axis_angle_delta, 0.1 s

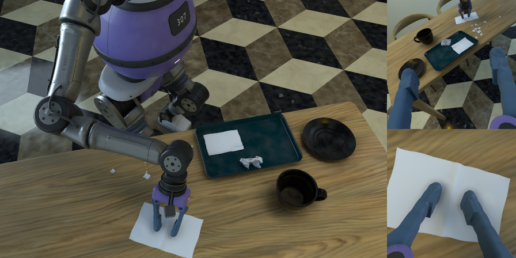R 500 -573 19, 14 -50 -86, -97 -26 0, 30. L 409 119 302, 26 -90 -35, -96 -28 -1, 100. Camera 734 -800 892, -32 49 -81, 84 54 0

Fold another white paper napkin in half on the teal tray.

right position: 0.0 0.0 -0.4; rotation: 0.00 0.00 -1.00 0.5; gripper: 2.0
left position: 0.0 -0.1 0.0; rotation: 0.70 0.71 -0.07 0.1
